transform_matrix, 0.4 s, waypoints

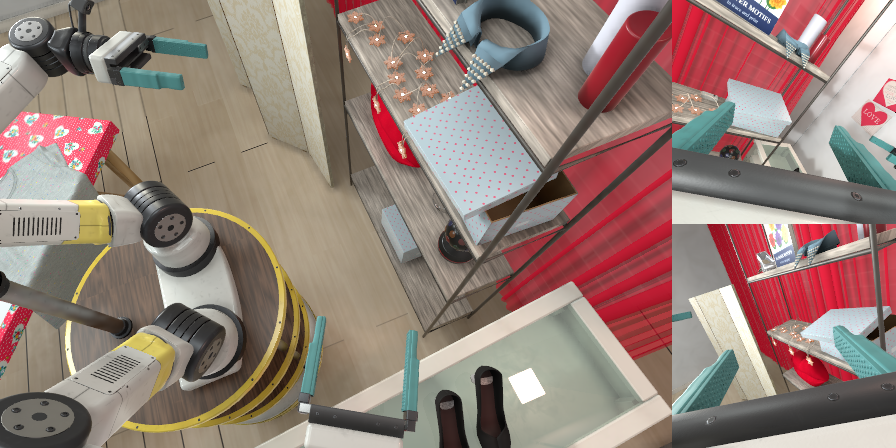R 408 -318 689, 50 87 -7, 86 -50 -7, 110. L 300 213 733, 87 -48 -11, -42 -84 34, 110. Camera 378 -402 1240, 9 41 -91, 93 -36 -8
right matrix: 0.097 0.863 0.495 0.408 0.024 -0.499 0.866 -0.318 0.995 -0.072 -0.069 0.689; gripper: 0.110
left matrix: 0.252 -0.418 0.873 0.300 0.256 -0.841 -0.477 0.213 0.933 0.343 -0.105 0.733; gripper: 0.110

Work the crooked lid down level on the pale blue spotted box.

right matrix: 0.097 0.863 0.495 0.408 0.025 -0.500 0.866 -0.317 0.995 -0.071 -0.069 0.689
left matrix: 0.331 -0.498 0.802 0.413 0.065 -0.836 -0.546 0.188 0.941 0.233 -0.245 0.660
